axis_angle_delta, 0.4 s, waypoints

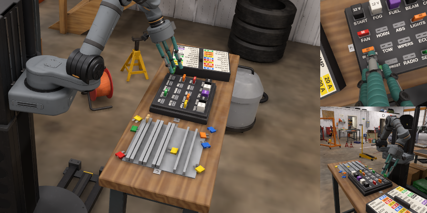R 522 298 92, 47 -9 -87, 25 -94 24, 34. Base. Camera 499 -1274 927, -1 83 -55, 99 8 11

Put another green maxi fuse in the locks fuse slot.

position: 0.2 0.6 -0.6; rotation: -0.04 -0.16 0.99 3.0; gripper: 2.5
base: 0.0 0.0 0.0
